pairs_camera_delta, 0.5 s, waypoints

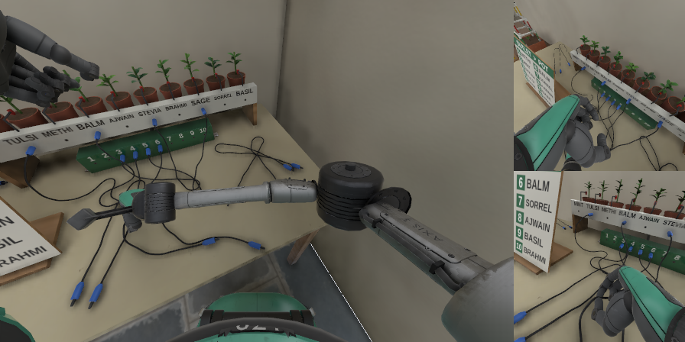R -331 135 457, -44 75 50, -58 -66 47, 0, tips 18 38 106, 20 51 108, 6 45 63, -10 43 56, -22 41 51. L -279 -143 293, 35 12 93, 93 -11 -34, 15, tips 17 -26 106, 17 -68 108, 7 -44 74, -10 -40 66, -21 -40 59. Base. Head 0 43. Camera 489, 0 -64 -77

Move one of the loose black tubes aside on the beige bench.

R: position x=-17 y=+10 z=+17 rotation rx=+3.4 ry=-9.1 rz=-1.2 thumb thumb_x=+0 thumb_y=+11 thumb_z=-6 index index_x=+2 index_y=-10 index_z=-7 middle middle_x=+0 middle_y=+0 middle_z=+0 ring ring_x=+0 ring_y=-1 ring_z=+0 little little_x=+1 little_y=-1 little_z=+1 | L: position x=+0 y=+1 z=+0 grip=+1 index index_x=+0 index_y=-1 index_z=+0 middle middle_x=+0 middle_y=+0 middle_z=+0 ring ring_x=+0 ring_y=+0 ring_z=+0 little little_x=+0 little_y=+0 little_z=+0
